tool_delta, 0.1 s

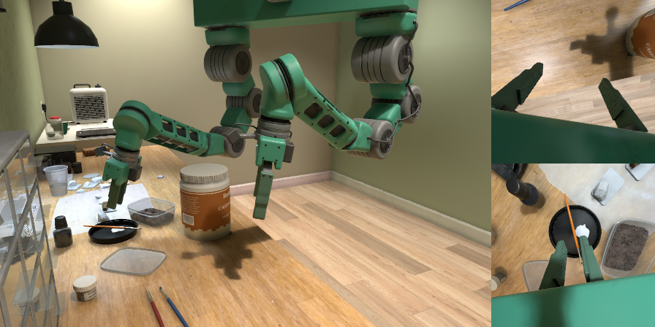R -355 349 898, -32 95 5, 14 0 99, 24. L 24 261 688, -18 98 2, 3 -2 100, 104. Base. Camera 1284, 0 26 97, 100 2 0

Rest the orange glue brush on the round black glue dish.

R498500488500500500500 B500500500
